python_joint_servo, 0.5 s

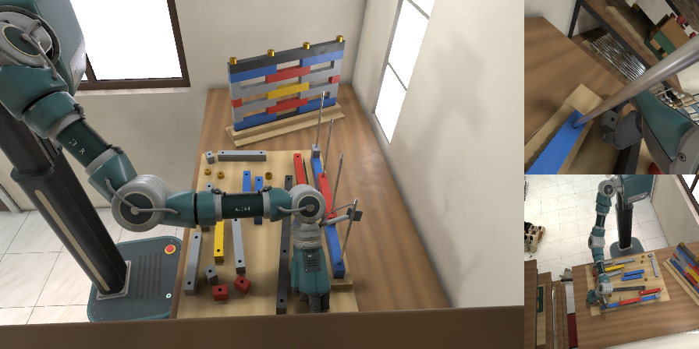R joints 35 29 -16 56 -4 -88 91, 575 -474 32, 0 0 -100, -9 -100 0, 39, tips 15 20 125, 24 74 126, 6 73 126, -10 41 58, -21 40 53. Torso joints 769. Base. Camera 417 -797 743, 11 71 -70, 99 -17 -2
arm.servo_j([0.616, 0.515, -0.273, 0.971, -0.073, -1.544, 1.595])
arm.gripper.move(0.039)
arm.move_thumb(0.015, 0.020, 0.125)
arm.move_index(0.024, 0.074, 0.126)
arm.move_middle(0.006, 0.073, 0.126)
arm.move_ring(-0.010, 0.041, 0.058)
arm.move_little(-0.021, 0.040, 0.053)
torso.move(0.769)
base.move(0.000, 0.000, 0.000)

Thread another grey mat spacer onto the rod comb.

arm.servo_j([0.603, 0.543, -0.257, 1.071, -0.054, -1.605, 1.550])
arm.gripper.move(0.035)
arm.move_thumb(0.015, 0.022, 0.124)
arm.move_index(0.024, 0.072, 0.125)
arm.move_middle(0.006, 0.073, 0.125)
arm.move_ring(-0.010, 0.040, 0.065)
arm.move_little(-0.021, 0.039, 0.059)
